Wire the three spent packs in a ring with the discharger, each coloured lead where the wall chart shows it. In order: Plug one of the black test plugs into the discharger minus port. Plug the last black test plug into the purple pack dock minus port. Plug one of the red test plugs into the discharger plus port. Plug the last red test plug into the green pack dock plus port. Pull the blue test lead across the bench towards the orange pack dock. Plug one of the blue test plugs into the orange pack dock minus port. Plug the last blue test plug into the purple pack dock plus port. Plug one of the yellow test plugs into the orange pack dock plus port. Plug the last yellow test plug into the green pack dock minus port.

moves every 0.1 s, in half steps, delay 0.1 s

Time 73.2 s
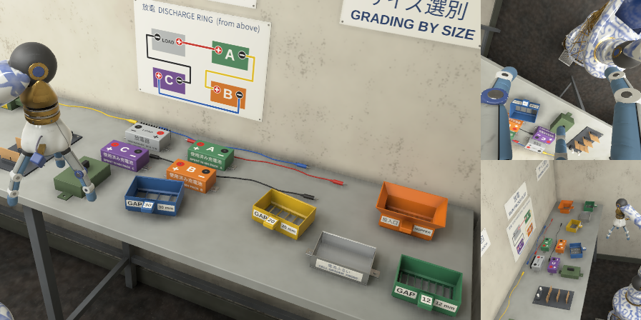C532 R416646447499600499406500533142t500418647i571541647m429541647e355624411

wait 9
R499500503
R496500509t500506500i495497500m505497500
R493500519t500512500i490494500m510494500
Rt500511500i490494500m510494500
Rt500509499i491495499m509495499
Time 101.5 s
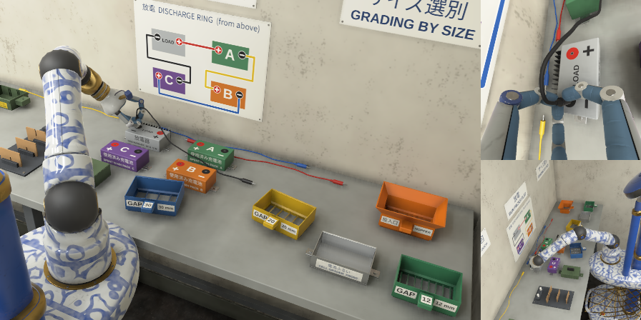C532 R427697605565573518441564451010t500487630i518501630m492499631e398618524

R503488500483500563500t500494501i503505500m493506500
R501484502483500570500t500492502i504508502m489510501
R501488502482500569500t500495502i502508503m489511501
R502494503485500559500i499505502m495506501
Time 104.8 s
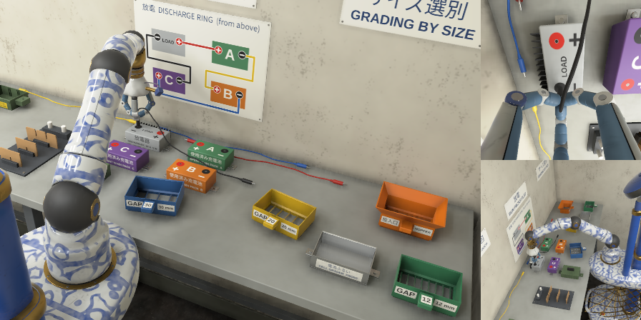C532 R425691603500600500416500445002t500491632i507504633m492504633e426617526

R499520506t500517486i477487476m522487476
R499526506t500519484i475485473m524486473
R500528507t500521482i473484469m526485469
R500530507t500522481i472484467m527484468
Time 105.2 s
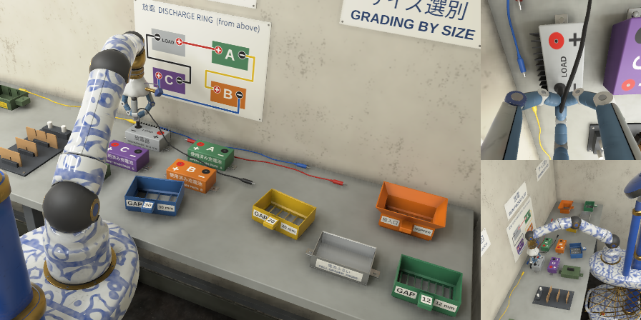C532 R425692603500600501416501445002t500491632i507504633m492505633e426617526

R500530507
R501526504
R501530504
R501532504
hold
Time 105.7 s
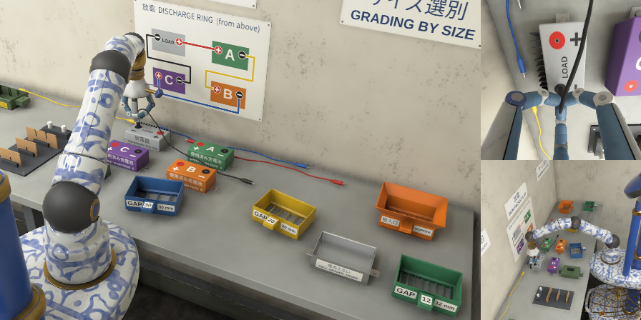C532 R425693604500600501416501445002t500491632i507504633m492505633e426617526

hold
R499504506t500519484i475485472m525485472
Rt500508492i487492486m513492486
R501504504t500494500i504502497m497502497
R498500504t500498501i502502500m498501500
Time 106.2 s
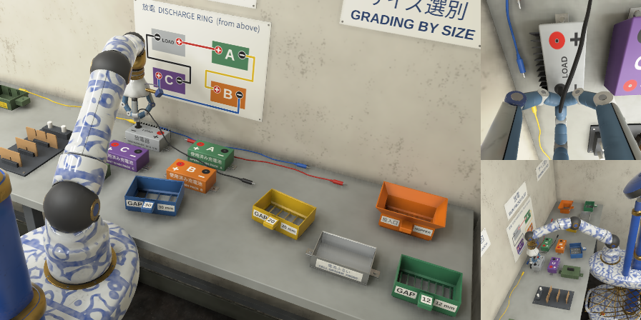C532 R425693604500600500416500445002t500491632i507504633m492504633e426618526

R483480507t500492502i508505501m493505501
R464458511t500492501i509505502m491505502
R443440516i507504501m494504501
R435426519i503502500m497502500
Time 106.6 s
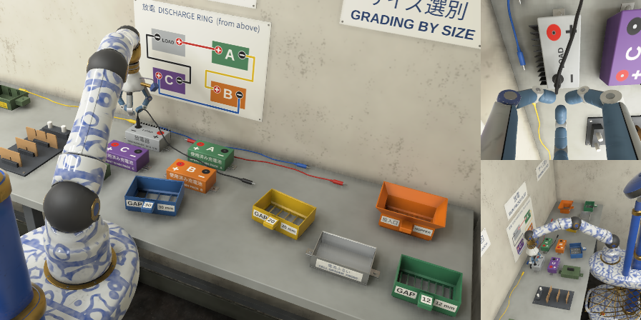C532 R420686604500600500416500445020t500482633i515509632m485509633e424617526

R456412506500506500500
R491410491500514500500
R541438479499532498500t500501500
R578476475499548498500t500501500
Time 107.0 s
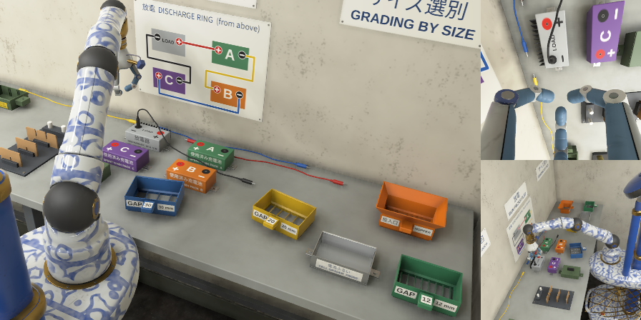C532 R415667603501600501412501452023t500480633i516510632m483510633e419616526

R594496471499556498500
R595500468500558497500
R594502464500558497500
R590502461500556497500
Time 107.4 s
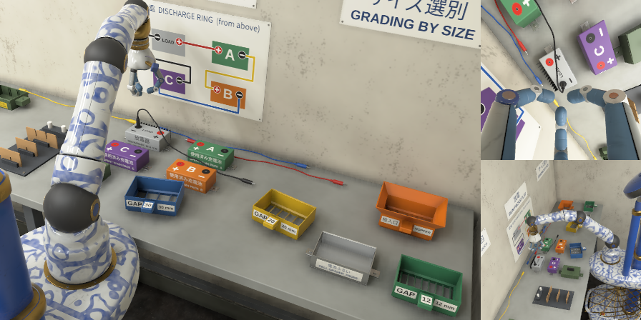C532 R435666595503600500400503492023t500481633i516510632m483510633e426607518

R590502457502558496500
R588502455502558496500
R588502451503556498500
R588502451503556498500
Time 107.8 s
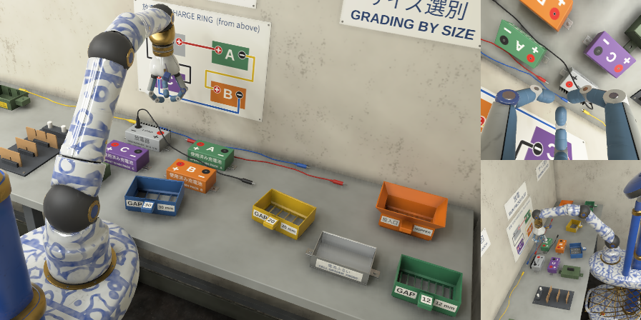C532 R452666586505600500405504530023t500481633i516510632m483510633e431600509

R585500451502556496500
R586500452502558496500
R585502451503556498500
R587502449503556498500
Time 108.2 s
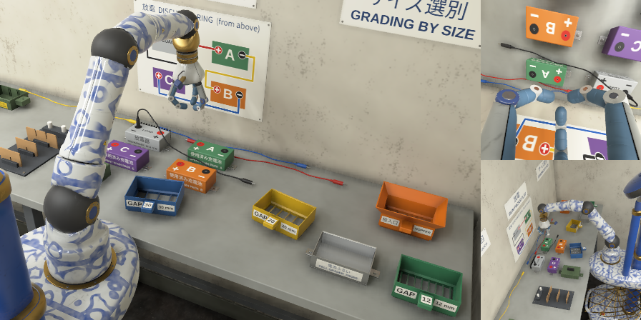C532 R474665574507600500430504571023t500481633i516510632m483510633e435596502

R587502449503558498500
R585504450503558498500
R583506452505556497500
R580512454505556497500
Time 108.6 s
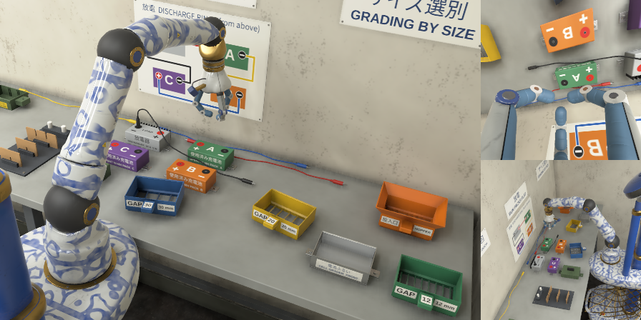C532 R493665562508600500467502594023t500481633i516510632m483510633e439594498

R573530459505556497500
R565548464505556497500
R554568469505556497500
R545586474505552497500e520514511
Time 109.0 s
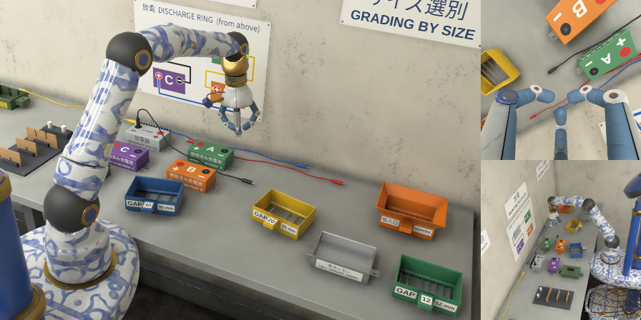C532 R509673553511599500509499600023t500481633i516510632m483510633e444596497

R533602482505542497500
R524606488503532498500
R513588494502516499500
R503566500502506499500
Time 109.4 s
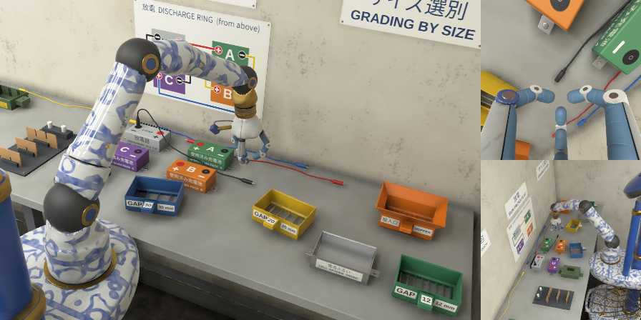C532 R516694548512599500538496593023t500481633i516510632m483510633e447600503

R497536502
R497512502
hold
hold
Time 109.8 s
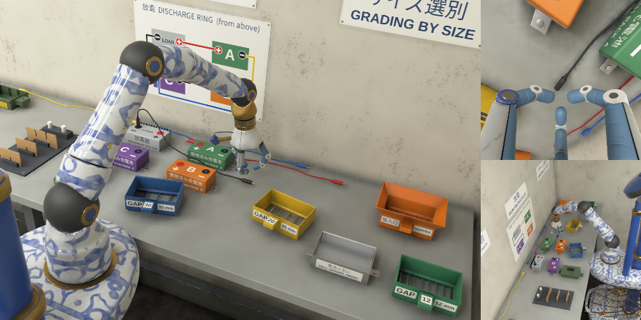C532 R516700548512599500539495592023t500481633i516510632m483510633e449602505

hold
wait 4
R498512504500502500500
R497524507
R496536508501504502500
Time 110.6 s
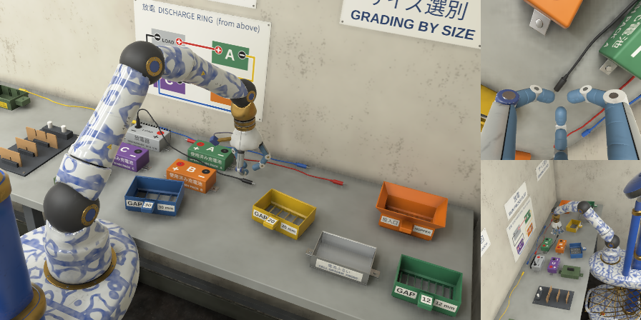C532 R516701548512599500539495592023t500481633i516510632m483510633e449603505

R496542508503506500500
R497536507
R498528504500502500500
R500516503
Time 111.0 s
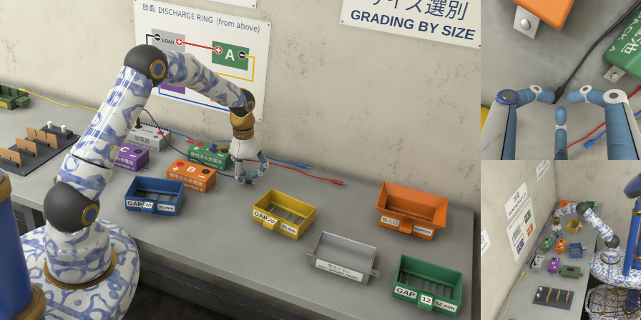C532 R515708549512599501542494591023t500481633i516510632m483510633e450605507

R500506503
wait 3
R500504503
R500506503
R500508503
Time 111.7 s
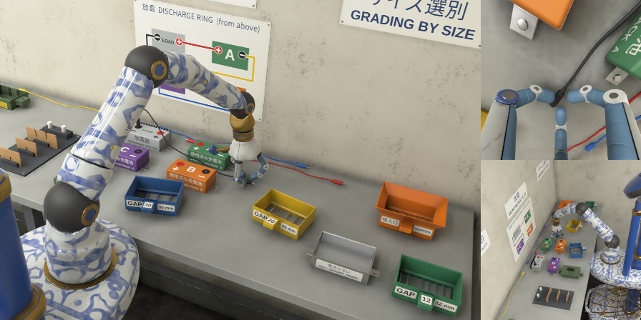C532 R515710549512599501542494590023t500481633i516510632m483510633e451606508

R498510504
R498510504499500498500
R500508503
R500508503
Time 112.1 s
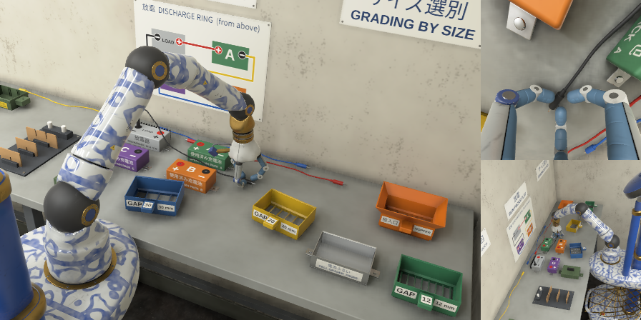C532 R515711549512599501542494590023t500481633i516510632m483510633e451606508

R500508503
R500502503
hold
hold
hold
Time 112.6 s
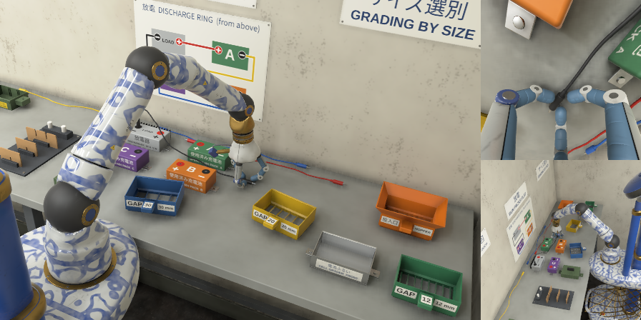C532 R515711549512599501542494590022t500481633i516510632m483510633e451607508

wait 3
R498504504t500505500i496498500m504497500
R498506504
Ri496497500m504497500
Rt500499500i500499500m501499499
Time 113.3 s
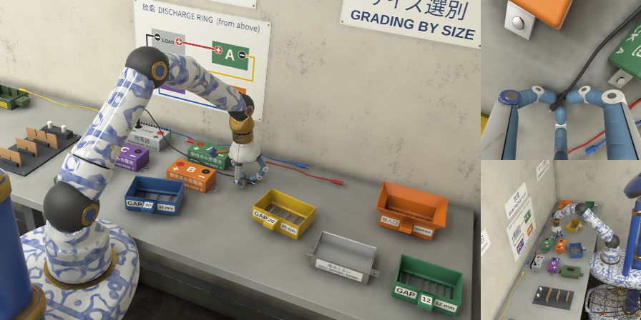C532 R515712549513599501542494590018t500484633i515509632m485509633e451607508

Rt500501498i497498498m504498497
Rt500503498i496497497m505497496
hold
Rt500502499i499498499m500499500
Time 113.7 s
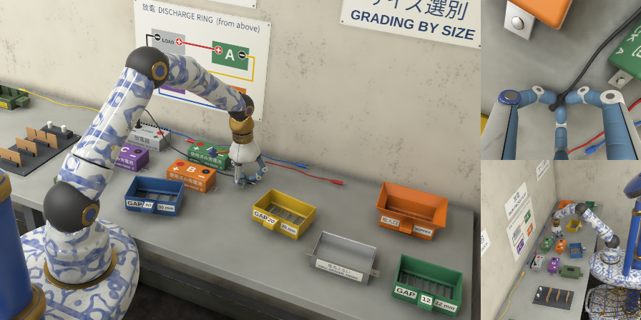C532 R515712549512599501542494590014t500484632i513508632m488508631e451607508

Ri499498499
hold
Rm499498500
hold
